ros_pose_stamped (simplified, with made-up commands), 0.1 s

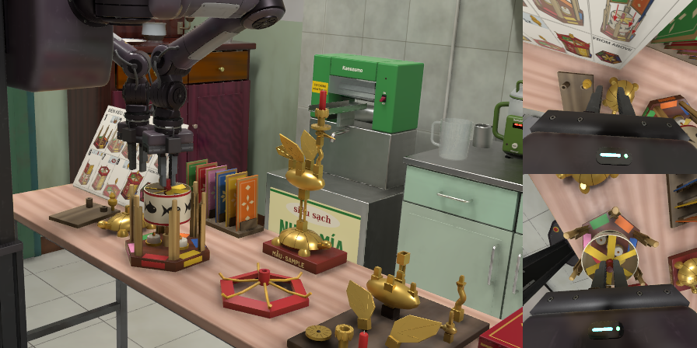R 357 -19 950, 0 0 -100, 93 -36 0, 12. L 488 252 907, 0 0 -100, 15 -99 0, 26. Base. Camera -665 -1163 1392, 74 62 -26, 65 -76 4
right_pose: {position: {x: 0.3570, y: -0.0193, z: 0.9496}, orientation: {x: -0.823, y: -0.567, z: 0.000, w: 0.001}}
right_gripper: {position: 0.0121}
left_pose: {position: {x: 0.4882, y: 0.2516, z: 0.9073}, orientation: {x: 0.997, y: 0.077, z: -0.001, w: 0.002}}
left_gripper: {position: 0.0263}
base: {forward: 0.0000, left: 0.0000, turn_left: 0.000}

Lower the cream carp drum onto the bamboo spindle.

right_pose: {position: {x: 0.3568, y: -0.0195, z: 0.9353}, orientation: {x: -0.824, y: -0.567, z: -0.002, w: 0.001}}
right_gripper: {position: 0.0084}
left_pose: {position: {x: 0.4882, y: 0.2517, z: 0.9076}, orientation: {x: 0.997, y: 0.077, z: -0.001, w: 0.002}}
base: {forward: 0.0001, left: 0.0001, turn_left: 0.000}
